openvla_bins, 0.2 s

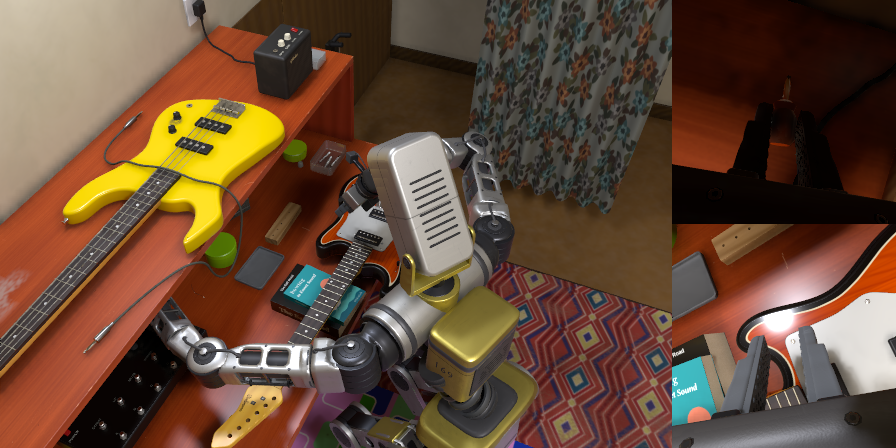R 21 -39 1692, -44 41 80, 63 -50 60, 24. L -585 208 1627, -67 34 65, 32 -66 68, 19. Base. Camera 1368, -3 -68 -73

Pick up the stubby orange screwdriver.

128 128 128 128 128 128 57 131 133 98 145 118 145 0 128 128 128
